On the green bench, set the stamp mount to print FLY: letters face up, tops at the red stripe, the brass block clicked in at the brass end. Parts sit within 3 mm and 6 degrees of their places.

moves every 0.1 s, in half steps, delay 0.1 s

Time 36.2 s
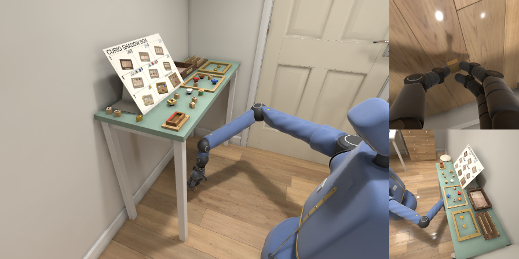C534 R507786495480598502430487429012t500481676i515520678m485512676e611663549

R598482446
R598482444
R596478443499498496500e529494513
R595470439499492496500e522486510
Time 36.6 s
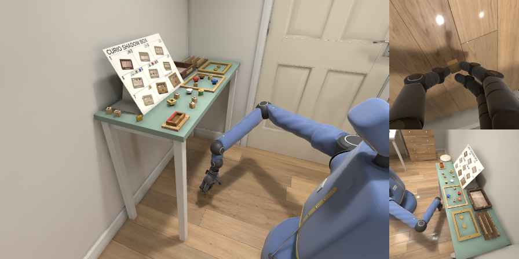C534 R529782484480598502430487429012t500481676i515520678m485512676e620662553

R588450434501482496500e512474508
R579430429501472494500
R557408431501462492500
R533398435501452492500
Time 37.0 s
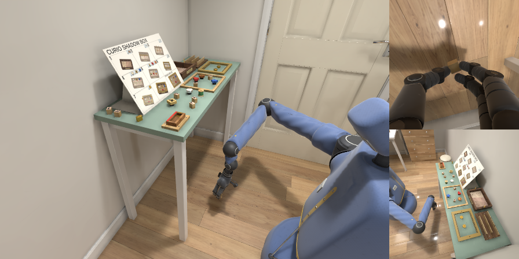C534 R547770469482598499442489419012t500481676i515520678m485512676e620654554

R510394443501448494500e463430486
R495394450501448494500e462426482
R488392455501448494500e469426485
R486394456499446494500e473426482
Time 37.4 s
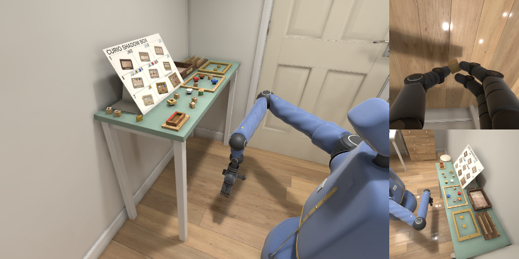C534 R549750459486599496471492405012t500481676i515520678m485512676e615642552

R484394456499446496500
R486394456497448496500
R486392456498448498500
R486394458498446498500e482432477
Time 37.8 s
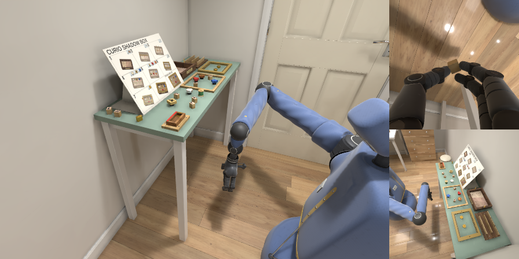C534 R547727450491599491510492401012t500481676i515520678m485512676e610626548

R486394456496446499500e483432474
R486394456496448499500e486436476
R488396457494450501500e492438475
R486400458494452501500e494436475
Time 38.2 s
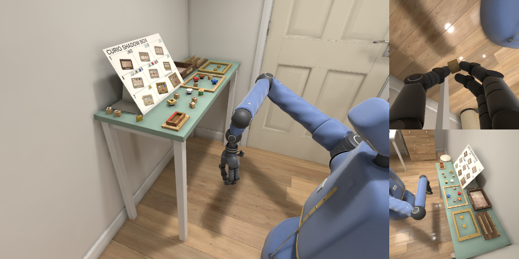C534 R544702439497599486552490415012t500481676i515520678m485512676e605607541

R489412463494458501500e503424473
R493430471496466503500e513412469
R495454483498478502500e519428478
R496478490498488500500t500504499i500490497m500501501e512460488
